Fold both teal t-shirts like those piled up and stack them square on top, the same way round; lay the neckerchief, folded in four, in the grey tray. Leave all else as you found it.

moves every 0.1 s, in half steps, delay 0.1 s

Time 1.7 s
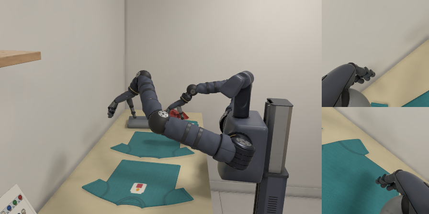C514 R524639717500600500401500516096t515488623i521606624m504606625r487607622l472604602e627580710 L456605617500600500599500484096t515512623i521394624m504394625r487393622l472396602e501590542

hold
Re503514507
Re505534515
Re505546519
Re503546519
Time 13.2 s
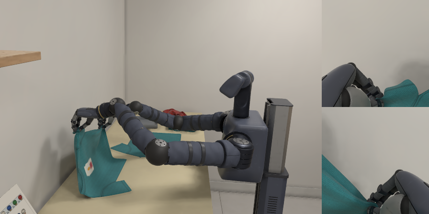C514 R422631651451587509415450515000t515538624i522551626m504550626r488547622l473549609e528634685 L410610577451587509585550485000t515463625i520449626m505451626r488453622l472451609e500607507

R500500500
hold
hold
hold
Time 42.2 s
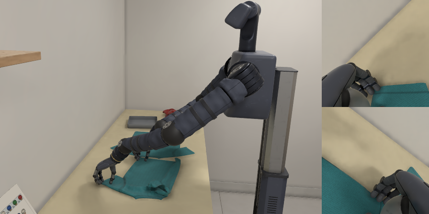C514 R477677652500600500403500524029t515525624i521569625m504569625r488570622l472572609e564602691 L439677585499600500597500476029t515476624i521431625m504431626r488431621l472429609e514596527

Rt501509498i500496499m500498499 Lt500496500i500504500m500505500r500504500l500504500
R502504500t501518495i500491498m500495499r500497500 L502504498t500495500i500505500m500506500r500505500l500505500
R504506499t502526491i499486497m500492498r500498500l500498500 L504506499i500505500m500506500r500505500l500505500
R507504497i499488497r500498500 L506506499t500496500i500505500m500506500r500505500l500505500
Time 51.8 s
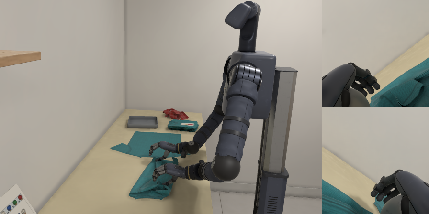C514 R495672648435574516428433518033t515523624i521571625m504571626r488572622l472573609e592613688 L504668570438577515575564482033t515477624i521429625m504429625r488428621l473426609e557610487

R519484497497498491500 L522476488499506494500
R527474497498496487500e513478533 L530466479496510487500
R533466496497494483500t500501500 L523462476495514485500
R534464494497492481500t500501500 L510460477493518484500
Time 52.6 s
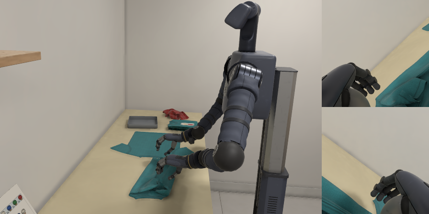C514 R507661644451587507414451511033t515523624i521571625m504571626r488572622l472573609e596604700 L509654562457588520578548460033t515477624i521429625m504429625r488428621l473426609e554593470

R512474464499484482500 L496478479492524486500
R507478463499486484500 L495484481494522487500
R500482465498488486500 L497490485496518489500
R499486473498490489500 L498494489495512491500
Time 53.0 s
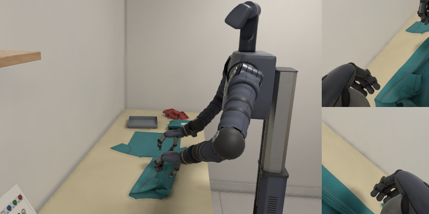C514 R509656636463593501407463501033t515523624i521571625m504571626r488572622l472573609e593601702 L509650558470593522575537445033t515477624i521429625m504429625r488428621l473426609e552580462

R500494486 L499498494497506495500
R501498496
hold
hold
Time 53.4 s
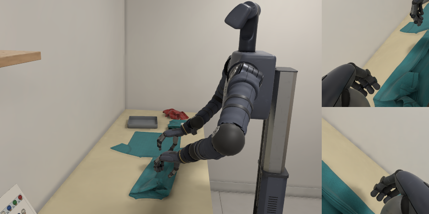C514 R509655633466594499406466498033t515523624i521571625m504571626r488572622l472573609e591601702 L509650557473594521573534441033t515477624i521429625m504429625r488428621l473426609e551577461

R499502504500492498500t500499500i500501500m500501500r500501500l500501500e492486513 L496504497498506500500
R501506508503484496500e490476521 L494508497496512499500
R500508510505480497500e492472523 L495510495494516497500
R502510511505476495500 L497510495494518497500
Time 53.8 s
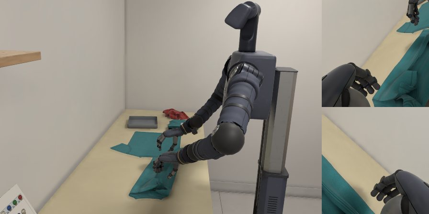C514 R509656635467595498406467491035t515522624i521572625m504572626r487572622l472574609e590599704 L508651556475595521570532436033t515477624i521429625m504429625r488428621l473426609e550576461

R502510511503474494500 L495510493492520497500
R502510511505472495500 L495512493490520496500
R504512511505468493500 L495514495490522496500
R502510513505466493500 L495516495490524496500
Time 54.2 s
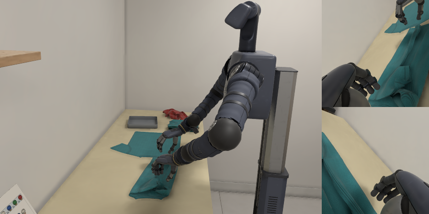C514 R510658636472596496409472470035t515522624i521572625m504572626r487573622l472574609e588592709 L508654555480596518560526425033t515477624i521429625m504429625r488428621l473426609e548573460

R502512513505466493500 L493516493491526494500
R502512513506466491500 L493516493491526494500
R502512513508464491500 L493516493490526496500
R502512514507464493500 L493516493490526496500
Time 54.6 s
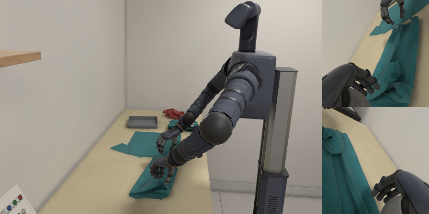C514 R511661639479598494418479446035t515522624i521572625m504572626r487573622l472574609e583584714 L507657553487598515545519413033t515477624i521429625m504429625r488428621l473426609e541569462

R504514513505464493500 L493516493489528496500
R504514513506464491500 L493516493489528496500
R502514513506464491500 L493516493489526494500
R502512513506464491500 L493518493489526494500
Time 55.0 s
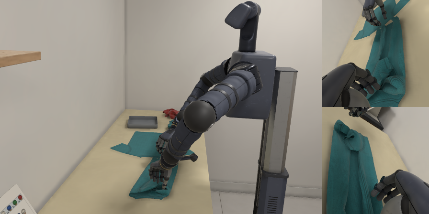C514 R512664642487599493435486425035t515522624i521572625m504572626r487573622l472574609e573574716 L505661552492599509526511404033t515477624i521429625m504429625r488428621l473426609e530562467

R502512511508466491500 L493516493490526496500
R502512513507468493500 L495516493490524496500
R504512513505468493500 L497514493490522496500
R504512513505470493500 L495512493490522496500e462484544
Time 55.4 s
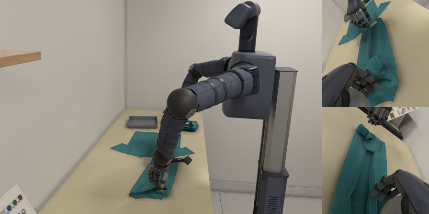C514 R512667644493600495456493411035t515522624i521572625m504572626r487573622l472574609e554560712 L504665550496600503508503400033t515477624i521429625m504429625r488428621l473426609e518555477

R502510511507472493500e449472465 L495512495490520496500e472488532
R505510509505476493500e471490479 L497512495492518497500e484500524
R505508507505478495500e480498484 L499510496494516497500e489504518
R505508507505482495500e486500487 L499510496494514497500e489502516
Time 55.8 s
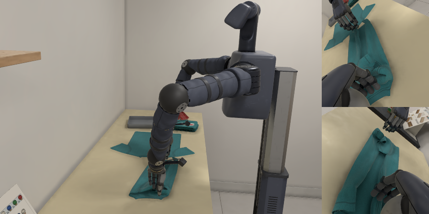C514 R513669647499600498474498403035t515522624i521572625m504572626r487573622l472574609e543554705 L503667548498600497493497400033t515477624i521429625m504429625r488428621l473426609e512552484

R504514503503490496500 L500514500494510499500e491510515
R500522500 L500522502e494516513
R500526500 L502528502498502500500e493520515
R500528500 L501530504496504499500e493522517
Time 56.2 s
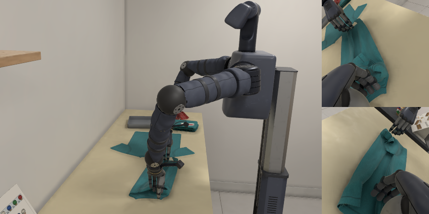C514 R514672648500600500481500402035t515522624i521572625m504572626r487573622l472574609e541556703 L503671548499600494487494401033t515477624i521429625m504429625r488428621l473426609e510554487

R500526500 L501528504496504501500e496522513
R500522500 L502524502e496518513
R500512500 L500514502e496510510
L500504500e500504502
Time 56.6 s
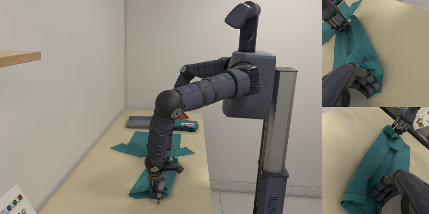C514 R513677648500600500481500402035t515522624i521572625m504571625r487573622l472574609e541561702 L503677549499600492485492401033t515477624i521429625m504429625r488428621l473426609e509559490

Rm500501500 Le500502500
hold
Rm500502500
Li500499500
Rt500505500i500496500m500496500r500495500l500494500
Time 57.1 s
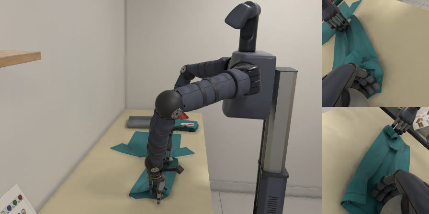C514 R513677648500600500481500402035t515522624i521572625m504572625r487573622l472574609e541561702 L503677549498600492485492401033t515477624i521430625m504429625r488428621l473426609e508559491

R500504498 L500504500i500499501m500499500
R501506494t500505500i500495500r500495500l501494500
R499506494t500504500i500495500m500496500r500495500l501495500
R499506496t500504500i500496500m500496501r500495500l500495500
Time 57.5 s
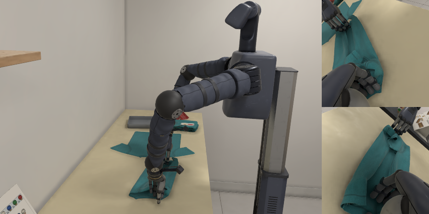C514 R513678647500600500481500402026t515526624i521567625m504567625r487567622l472567609e541562701 L503677549498600492485492401033t515477624i521430626m504429625r488428621l473426609e509559491

R501506496t500504500i500496500m500496501r500495500l500496500 Li500498500
R501506496t500505500i500495500m500496500r500495500l500496500 L498506498
R501506496t500505500m500495500r500495500l500496500 L499506496i500497500
R501506496t500505500i500495500m500495500r500495500l500496500 L497504493
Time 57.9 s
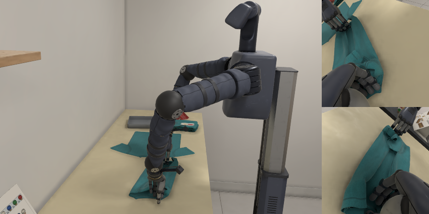C514 R513677645500600500481500402016t515530624i521561625m504561625r487561622l472562609e541562701 L503677549498600492485492401033t515477624i521430625m504429625r488428621l473426609e509559491

R499506496t500505500i500495500m500496500r500495500l500496500 L497504491
R499506496t500505500i500495500m500496500r500495500l500496500 L497506491
R499506496t500506500i500495500m500496500r500494500l500496500 L496506489
R501506496t500506500i500495500m500496501r500494500l500495500 L496506487
